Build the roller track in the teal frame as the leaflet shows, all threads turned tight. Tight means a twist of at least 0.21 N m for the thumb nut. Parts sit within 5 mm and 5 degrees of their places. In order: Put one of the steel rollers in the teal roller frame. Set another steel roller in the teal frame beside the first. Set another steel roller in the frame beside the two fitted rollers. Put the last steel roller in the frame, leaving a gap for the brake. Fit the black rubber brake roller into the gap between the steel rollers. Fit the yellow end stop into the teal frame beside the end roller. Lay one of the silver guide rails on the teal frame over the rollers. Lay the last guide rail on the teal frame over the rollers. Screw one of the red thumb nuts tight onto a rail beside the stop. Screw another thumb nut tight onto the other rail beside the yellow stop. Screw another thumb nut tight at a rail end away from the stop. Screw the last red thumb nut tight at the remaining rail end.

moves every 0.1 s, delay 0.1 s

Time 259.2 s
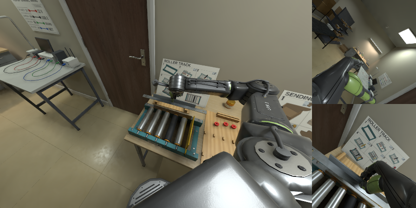C546 R531613368501600500533499594000t515539624i524554625m506553626r490542556l478541551e595565322 L386501276472497596596502528096t515512623i521394624m504394625r487393622l472396602e378530185 E474547

B486562445
B486561446
B486559449
B487554453
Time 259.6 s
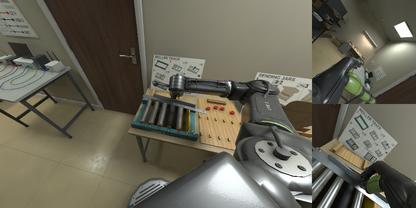C546 R531613368501600501533499594000t515539624i524554625m506553626r490542556l478541551e596565323 L386501276472497596596502528096t515512623i521394624m504394625r487393622l472396602e379529186 E474547

B488548458
B489542464
B491534470
B494525478
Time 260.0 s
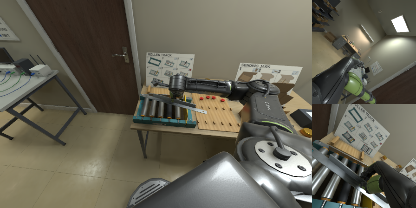C546 R532613368501600501533499594000t515539624i524554625m506553626r490542556l478541551e597565323 L387501276472497596596502528096t515512623i521394624m504394625r487393622l472396602e380529186 E474547

B496516486
B498507494
hold
hold
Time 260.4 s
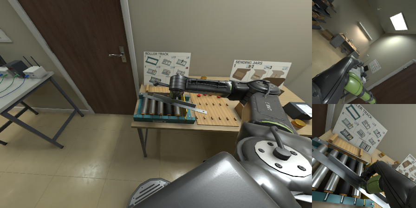C546 R532613368501600501533499594000t515539624i524554625m506553626r490542556l478541551e597564323 L387501277472497596596502528096t515512623i521394624m504394625r487393622l472396602e380529186 E474547

hold
hold
hold
hold
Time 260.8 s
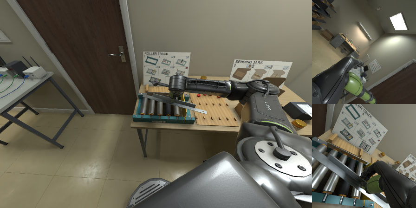C546 R531613367501600500533499594000t515539624i524554625m506553626r490542556l478541551e596565322 L386501276472497596596502528096t515512623i521394624m504394625r487393622l472396602e379530185 E474547

hold
hold
R495501495500497500500
R488504490500493500500
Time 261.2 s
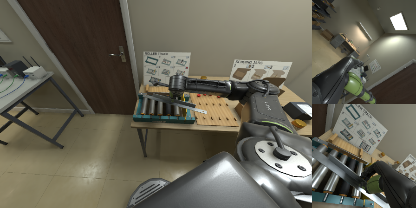C546 R530614367501600500532499595000t515539624i524554625m506553626r490542556l478541551e595565322 L386501276472497596596502528096t515512623i521394624m504394625r487393622l472396602e379530185 E474547

R482507486500490500500
R480508485500488500500
R480507486500488500500
R483505488500490500500
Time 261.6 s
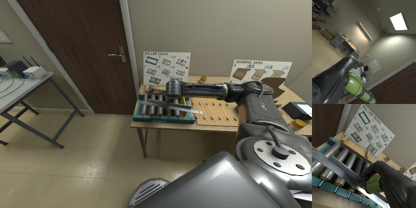C546 R522617362502600501516499599000t515539624i524554625m506553626r490542556l478541551e593567324 L386501276472497596596502528096t515512623i521394624m504394625r487393622l472396602e379530186 E474547

R487504490500493501500
R492503492500495501500
R496501495500497500500
hold
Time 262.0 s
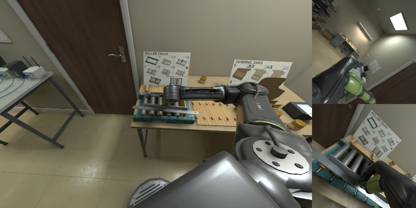C546 R518619359501600501508499600000t515539624i524554625m506553626r490542556l478541551e591569325 L386501276472497596596502528096t515512623i521394624m504394625r487393622l472396602e379530185 E474547

hold
hold
hold
R499506498500497500500
R498513497499495500500
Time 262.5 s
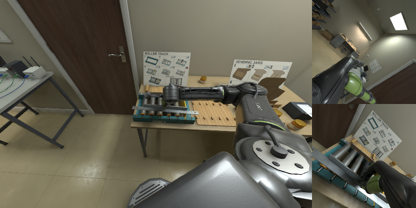C546 R517620359501600501506499600000t515539624i524554625m506553626r490542556l478541551e591569325 L386501276472497596596502528096t515512623i521394624m504394625r487393622l472396602e379529185 E474547

R498516497
R499516498500498500500
R500516499
R501515500e499502500
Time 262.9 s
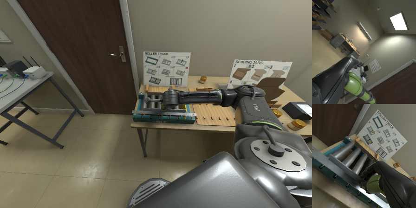C546 R517628358502600500502500600000t515539624i524554625m506553626r490542556l478541551e591572324 L386501276472497596596502528096t515512623i521394624m504394625r487393622l472396602e379530185 E474547

R501511500
R500507501
R501504500
R501501500t500515494m500492496
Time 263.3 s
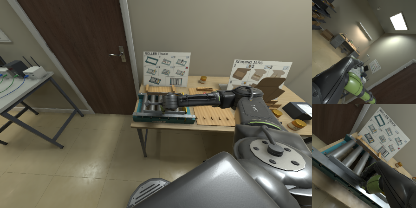C546 R517632359502600500502500600000t515539624i524554625m506553626r490542556l478541551e591572324 L386501276472497596596502528096t515512623i521394624m504394625r487393622l472396602e379529185 E474547

hold
hold
hold
R501499499500501500500
R501500499
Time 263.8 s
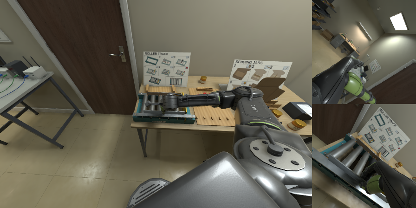C546 R517632359502600500503500600000t515539624i524554625m506553626r490542556l478541551e591573324 L386501276472497596596502528096t515512623i521394624m504394625r487393622l472396602e379529185 E474547

hold
hold
hold
R501500499501501500500
R501501499502501499500
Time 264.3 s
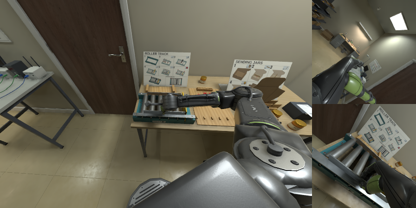C546 R517632359502600500503500600000t515539624i524554625m506553626r490542556l478541551e590573324 L386501276472497596596502528096t515512623i521394624m504394625r487393622l472396602e379529185 E474547

R501502499
R500502499
R500502499
R501502499
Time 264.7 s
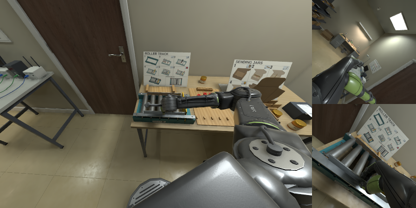C546 R517634359503600502504498600000t515539624i524554625m506553626r490542556l478541551e590574324 L386501276472497596596502528096t515512623i521394624m504394625r487393622l472396602e379529185 E474547

R501502499
R501501498
hold
R500500499
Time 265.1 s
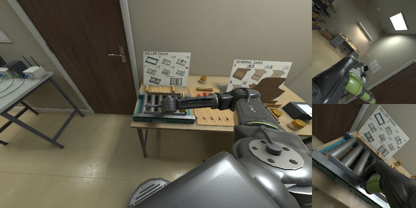C546 R517635359503600502504498600000t515539624i524554625m506553626r490542556l478541551e590574324 L386501276472497596596502528096t515512623i521394624m504394625r487393622l472396602e379529185 E474547

hold
hold
hold
R501500499499500501500
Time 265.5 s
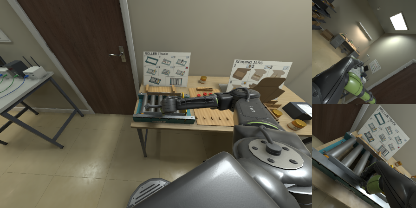C546 R517635359503600502504498600000t515539624i524554625m506553626r490542556l478541551e590574324 L386501276472497596596502528096t515512623i521394624m504394625r487393622l472396602e379529185 E474547

R501501499
R501502499
R501503499
R501504499
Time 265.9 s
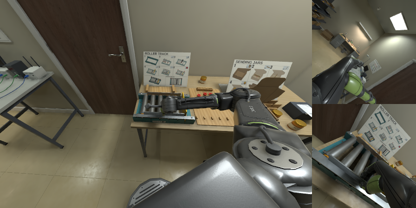C546 R517636359502600501504499600000t515539624i524554625m506553626r490542556l478541551e590575324 L386501276472497596596502528096t515512623i521394624m504394625r487393622l472396602e379529185 E474547

R501503499
R500501499
R500500499
hold
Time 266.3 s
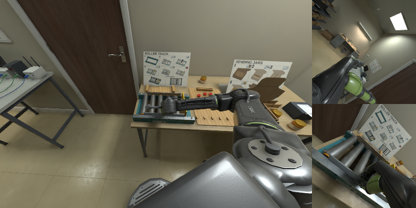C546 R517638359502600501504499600000t515539624i524554625m506553626r490542556l478541551e590575324 L386501276472497596596502528096t515512623i521394624m504394625r487393622l472396602e379530185 E474547

hold
Rt501508498i499496499m500496498
Rt500499500i500499500m500499500
Rt500498500i500502500m500502500
Rt500496500i500504500m500504500
Rt500490500i502514501m500511499r500499502l500499501
Rt500489500i501513500m500513499r500497503l501497503
